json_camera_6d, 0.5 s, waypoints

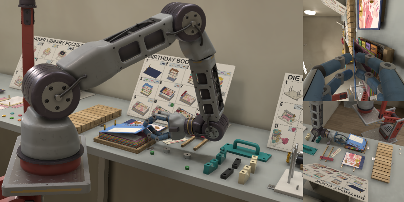R -8 90 1486, -88 2 48, 12 98 16, 5, tips 18 -10 145, 18 11 146, -18 11 146, -18 -9 145. Base. Camera 557, 6 -96 -27
{"arm": {"position": [-0.008, 0.090, 1.486], "rotation": [0.468, -0.198, 0.861, 0.115, 0.980, 0.162], "gripper": 0.005, "thumb": [0.018, -0.010, 0.145], "index": [0.018, 0.011, 0.146], "middle": [-0.018, 0.011, 0.146], "ring": [-0.018, -0.009, 0.145]}, "base": [0.000, 0.000, 0.000]}

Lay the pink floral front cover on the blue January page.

{"arm": {"position": [0.023, 0.080, 1.465], "rotation": [0.440, -0.233, 0.867, 0.166, 0.970, 0.177], "gripper": 0.005, "thumb": [0.018, -0.011, 0.146], "index": [0.018, 0.011, 0.147], "middle": [-0.018, 0.011, 0.147], "ring": [-0.018, -0.010, 0.146]}, "base": [0.000, 0.000, 0.000]}
